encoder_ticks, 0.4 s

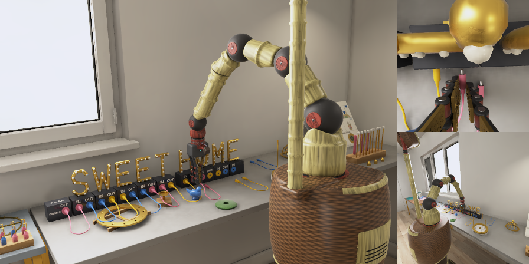R joints -11 36 30 81 -2 30 13, 649 122 46, 5 -1 -100, 0 -100 1, 10. Torso joints 244. Base. Camera -816 1037 671, 82 -52 -22, -54 -84 -3
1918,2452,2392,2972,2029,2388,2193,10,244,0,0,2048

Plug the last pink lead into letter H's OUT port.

1921,2462,2386,2960,2041,2397,2175,0,244,0,0,2048
